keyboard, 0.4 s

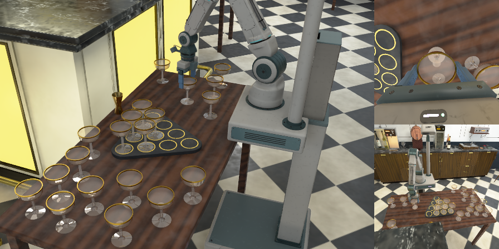R 9 873 1739, -1 100 0, 56 0 83, 87. Base. Camera 1015, 1 54 84, 100 -1 0

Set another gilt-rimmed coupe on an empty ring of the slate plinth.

> a2 r6 s93 q4 x5
